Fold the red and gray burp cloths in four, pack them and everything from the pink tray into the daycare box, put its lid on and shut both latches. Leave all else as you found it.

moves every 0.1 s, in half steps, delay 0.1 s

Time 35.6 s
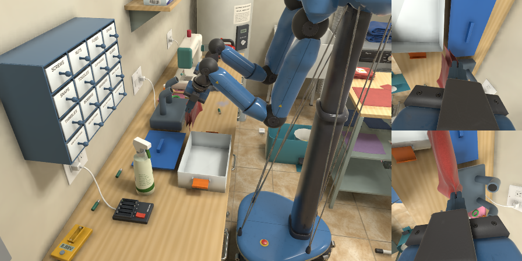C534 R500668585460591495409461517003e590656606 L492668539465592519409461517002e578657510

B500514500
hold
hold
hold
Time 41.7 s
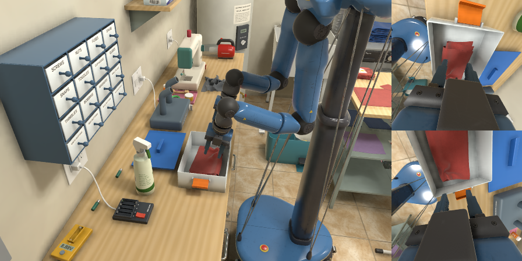C534 R526689545474596493405476522044e599658595 L516689494480597513405478522044e602658501

R516502587489538496500 L461502606488536499500
R523504588490538498500 L457504621488538499500
R531504585490536498500 L456504628488538499500
R531504576490538498500 L458504628488538499500
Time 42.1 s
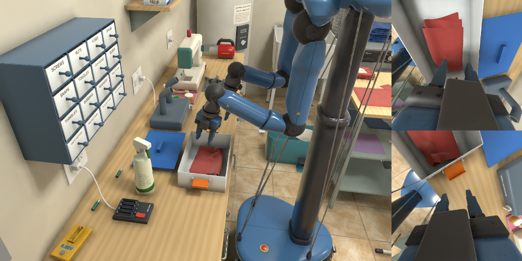C534 R530689564474596493415481549044e610659604 L508689518484598509415482549044e593659499

R529506564490546498500 L461504620490544498500
R528508551491552495500 L466506613492552497500
R526508541493558494500 L468508612492560497500
R524510533494560496500 L471510613492562497500
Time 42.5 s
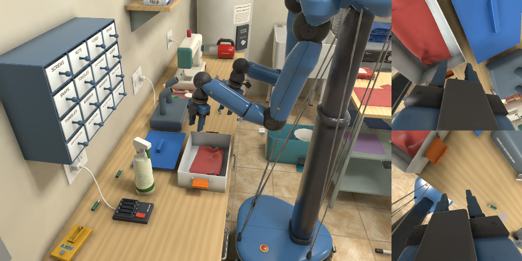C534 R537690577475597495438488578044e621658609 L500691545489599505437489577044e576657506

R520512524492560497500 L476512615494562496500
R517514518491562495500 L481514617494562496500
R512514512491562495500 L487514619492562497500
R508516503491558495500 L493514613493560499500
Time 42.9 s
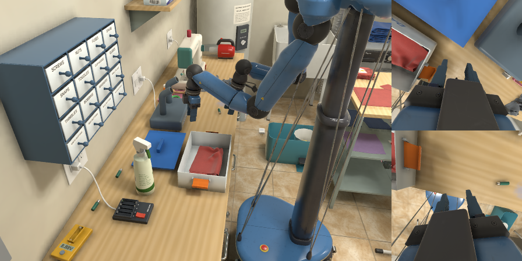C534 R541693582476597500481495598044e626657611 L495694570494600503480496598044e563652520

R504514498494548496500 L500512590495550498500
R499510498497534497500 L503510565497536497500
R498504496497518499500 L502504532500520500500
L502500508
